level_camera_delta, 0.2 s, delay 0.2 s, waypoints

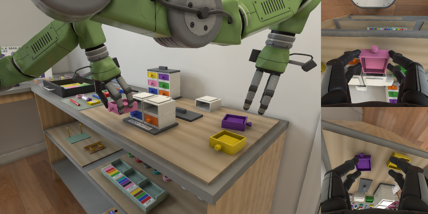R 261 164 518, -18 98 10, -48 0 -88, 72, tips 18 -44 147, 18 43 147, -18 43 147, -18 -43 147. L -137 182 585, 23 96 18, -68 3 73, 62, tips 18 39 146, 18 -39 146, -18 -39 147, -18 39 147. Base. Camera 275, -1 32 95, 100 2 0

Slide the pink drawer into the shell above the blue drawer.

R500500500500502499501t500500500i500500500m500500500r500500500 L506500508500499500485t500495499i500508499m500508499r500492499 B500500500
